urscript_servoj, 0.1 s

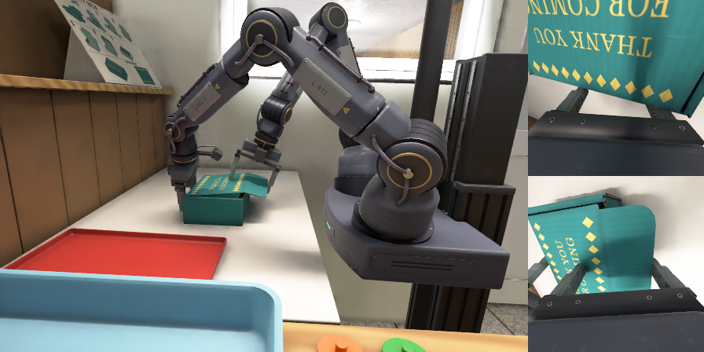R joints -35 27 -12 127 -51 25 -24, 397 -92 81, 32 1 -95, -95 -4 -32, 105. L joints -21 58 -5 75 5 44 16, 567 -35 47, 6 -34 -94, -3 94 -34, 90. Torso joints 501. Base. Camera 287 765 323, 8 -97 -25, -100 -9 3
servoj([-0.6149, 0.4795, -0.2124, 2.2144, -0.8942, 0.4369, -0.4185]) # right
rq_move(11) # right
servoj([-0.3682, 1.0102, -0.0939, 1.3048, 0.0867, 0.7696, 0.2848]) # left
rq_move(46) # left
set_torso([0.501])
set_base([0.000, 0.000, 0.0000])

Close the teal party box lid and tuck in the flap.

servoj([-0.6096, 0.4674, -0.2031, 2.1962, -0.8855, 0.4533, -0.4343]) # right
rq_move(12) # right
set_base([0.000, 0.000, 0.0001])
